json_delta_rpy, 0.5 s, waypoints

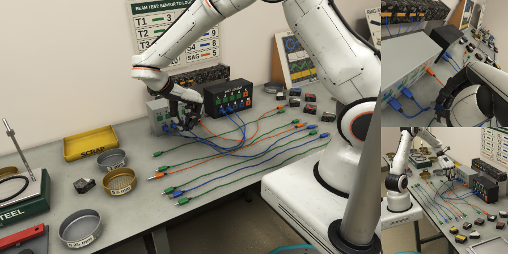R 552 235 76, 4 1 -100, 18 -98 0, 9, tips 21 51 176, 33 80 178, 9 81 177, -14 60 80, -31 60 73. Base. Camera -234 552 539, 80 -34 -49, -44 -90 -9

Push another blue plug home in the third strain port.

{"arm": {"position": {"x": 41.1, "y": -23.4, "z": -24.7}, "rotation": {"roll": -0.3, "pitch": 0.0, "yaw": -12.3}, "grip": 0.00, "thumb": {"thumb_x": 3.2, "thumb_y": 29.2, "thumb_z": -10.8}, "index": {"index_x": -2.7, "index_y": -14.9, "index_z": -5.9}, "middle": {"middle_x": -0.9, "middle_y": -13.0, "middle_z": -5.9}, "ring": {"ring_x": -0.2, "ring_y": 0.3, "ring_z": -0.4}, "little": {"little_x": 0.5, "little_y": 0.0, "little_z": 0.0}}, "base": {"forward": -0.3, "left": -0.1, "turn_left": 0.0}}
